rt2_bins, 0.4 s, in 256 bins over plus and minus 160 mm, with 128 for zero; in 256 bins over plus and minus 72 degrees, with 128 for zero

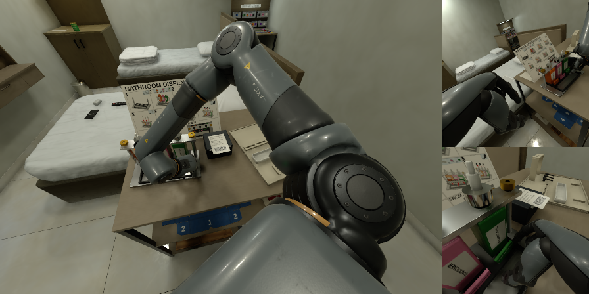R 501 -144 42, 52 7 -85, -15 -97 -17, 37, tips 17 10 124, 27 83 125, 6 44 75, -13 41 66. L 617 356 304, -16 -30 -94, -68 72 -12, 12, tips 17 -26 124, 25 -67 125, 6 -44 75, -13 -40 66. Base. Head -38 48. Camera 112 -48 565, 53 -41 -74, -62 -79 0

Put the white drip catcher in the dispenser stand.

0 126 124 131 128 128 128 158 128 128 128 128 129 128 128 128 128 128 128 128 128 128 128 128 128 128 222 128 128 128 128 128 128 128 128 128 128 128 128 128 128 128 128 128
